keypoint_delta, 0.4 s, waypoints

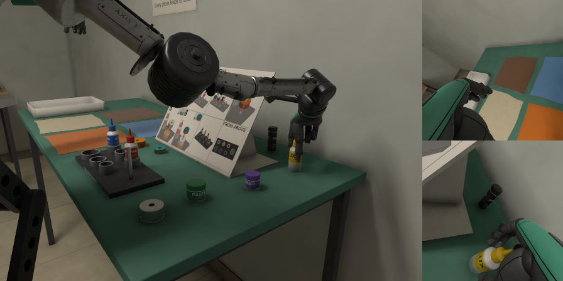R 234 281 773, 0 100 0, 14 0 99, 44, tips 15 17 124, 24 77 125, 7 77 125, -10 40 66, -22 39 60. L -459 -45 1079, 0 100 1, -3 1 -100, 96, tips 15 12 123, 21 -106 124, 4 -106 125, -13 -107 122, -28 -104 102. Base. Camera 334, 0 30 95, 100 0 0

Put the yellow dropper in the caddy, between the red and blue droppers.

R500500500502500515498500485t500508500i500491500m500491500r500500500l500500500 L500500500500500500500500500 B500500500
